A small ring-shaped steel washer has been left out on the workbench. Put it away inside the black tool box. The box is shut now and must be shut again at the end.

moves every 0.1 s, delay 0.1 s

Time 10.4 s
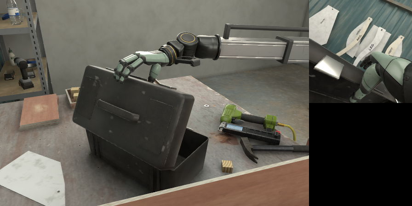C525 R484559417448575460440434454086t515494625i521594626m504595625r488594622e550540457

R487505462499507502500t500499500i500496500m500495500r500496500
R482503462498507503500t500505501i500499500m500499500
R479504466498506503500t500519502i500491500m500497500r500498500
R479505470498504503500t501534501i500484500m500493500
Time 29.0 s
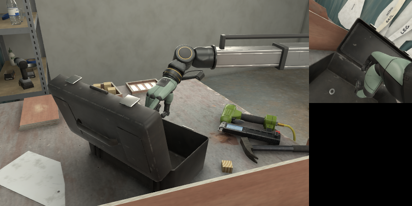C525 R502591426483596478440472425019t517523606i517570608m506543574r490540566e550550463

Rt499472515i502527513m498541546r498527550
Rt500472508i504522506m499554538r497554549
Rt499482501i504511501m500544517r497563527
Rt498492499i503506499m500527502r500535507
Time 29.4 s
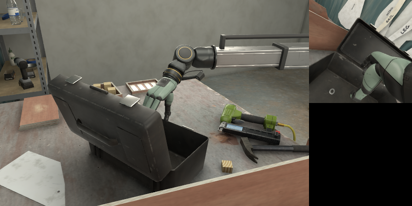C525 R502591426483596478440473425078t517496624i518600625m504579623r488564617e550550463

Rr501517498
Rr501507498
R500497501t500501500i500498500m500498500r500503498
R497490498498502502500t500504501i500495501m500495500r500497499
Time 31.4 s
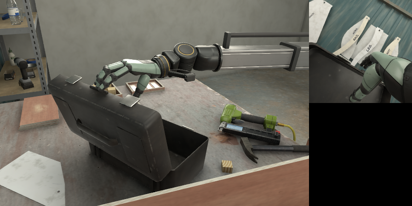C525 R475559399439570463440428464089t515495625i521599625m504599625r488599621e545543436

R502508503
R505501507
R509497512500500499500r500497501
R514492519501500498500
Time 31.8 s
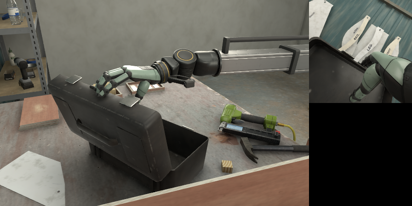C525 R475562399439570463441428464089t515495625i521599625m504599625r488603621e546547436

R520490525501500497500r500493502
R525489532502499497500
R528490537502498497500r499492501
R529493540502496496500
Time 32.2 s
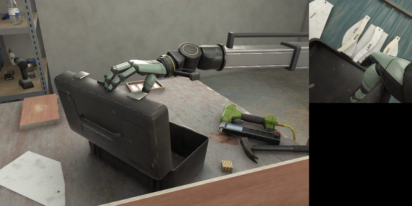C525 R480560404440571463439430463089t515495625i521599625m504599625r488603621e551543442

R530496542502495496500r499493501
R530500542501493497500r499494501
R530504543501493498500
R529508543500492499500r500498500
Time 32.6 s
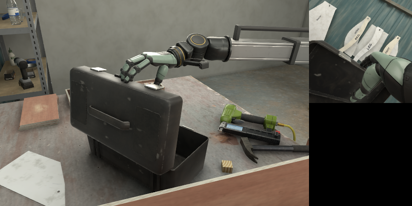C525 R490558418445575462439433457089t515495625i521599625m504599625r487596622e558540455

R527512541498492501500
R517508532494491506500r500503500
R506502521491491510500r500504500
R497496512490493512500
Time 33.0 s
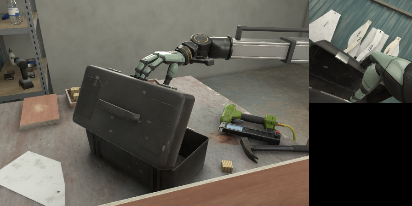C525 R499562431448573456444432453089t515495625i521599625m504599625r487595622e564544470

R494495507490494511500r500502499
R495495504
R497496502496498504500t500504500
R499498501
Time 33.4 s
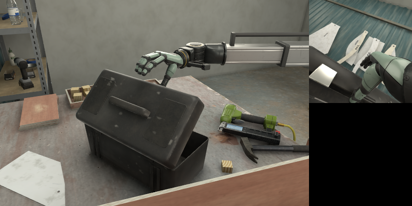C525 R498560433443562445456421457092t515492624i521599625m504599625r487599621e561550476

Rt500504500
hold
Rt499503501
R503502503500499500500
R508508509499497500500
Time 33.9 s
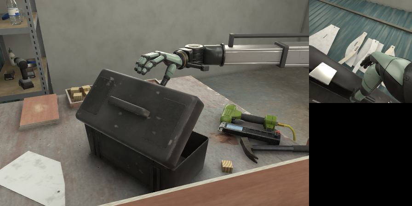C525 R497560433443560444457420458089t516495624i521599625m504599625r487599621e561551476

R513517515499495500500
R516524520499494500500
R518529521500493501500
R518533521499493501500
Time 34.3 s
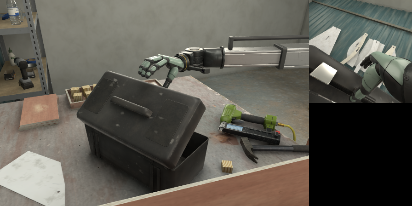C525 R500565436445560442459420457088t515495624i521599625m504599625r487599621e562556480

R516535519499494501500
R514536517499495500500
R512535514
R509533511
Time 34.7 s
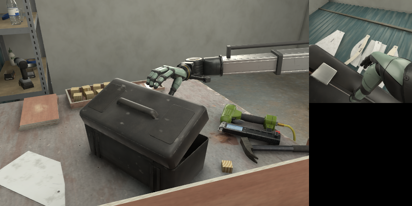C525 R505576442448559437463419455089t515495624i521599625m504599625r487599621e564566487

R507529509
R505527506
R503523504
R502521503
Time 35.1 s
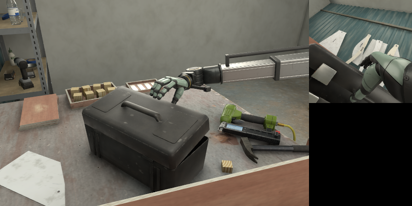C525 R508587445449559437463419454089t515495624i521599625m504599625r487599621e566576490

R502519502
R502516503
R505512506
R510506512501500500500
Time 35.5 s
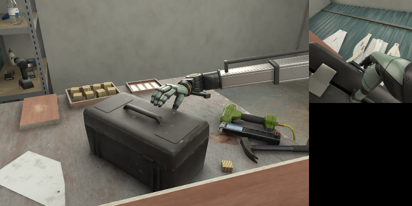C525 R508594446450559437463419454090t515494624i521599625m504599625r487599621e566582491

R515495519503500498500
R519480524507500495500t500499500
R521466526511500491500
R522457527514500489500
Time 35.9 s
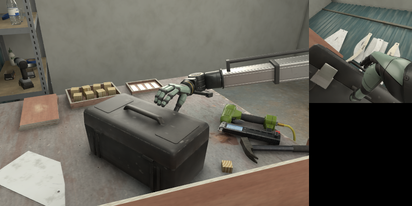C525 R512594451451561438462421452087t515497625i521599625m504599625r487599621e569580495

R521456526514500488500
R518461523512500490500
R513472517509500493500
R508483510
